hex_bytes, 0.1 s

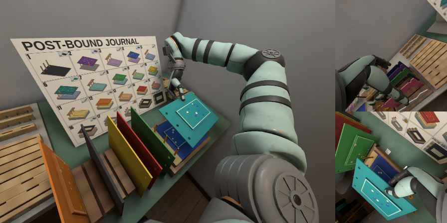R 113 261 342, 50 19 -84, -28 96 5, 0, tips 14 36 104, 17 47 106, 4 45 105. L -385 177 -74, 0 100 0, 68 0 -73, 81, tips 13 10 103, 18 -89 104, 3 -90 105. Base. Head -44 32. Camera 411, 16 69 71, 98 -22 0

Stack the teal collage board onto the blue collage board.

7EC81C80C82383984FFFF8008008008008008008008008008048007FF800800800000800800800800800800800800800800800800800800
